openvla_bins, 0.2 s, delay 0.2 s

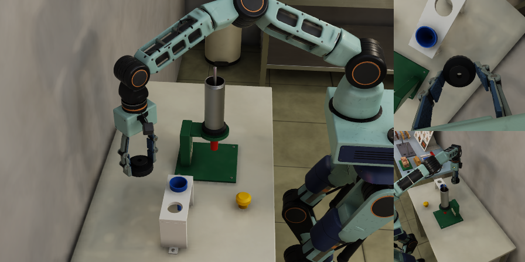R -154 83 1462, 0 79 61, -73 42 -54, 70. Base. Camera 1133, 0 -79 -61

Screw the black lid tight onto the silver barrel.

146 94 124 128 107 112 112 128 128 128
